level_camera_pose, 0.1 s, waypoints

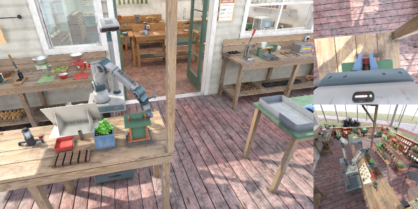R -64 832 1249, 34 94 7, 19 0 -98, 19. Base. Camera 1034, -1 51 86, 100 3 0
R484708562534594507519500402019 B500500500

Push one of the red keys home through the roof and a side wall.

R483708562534594507519500402000 B500500501
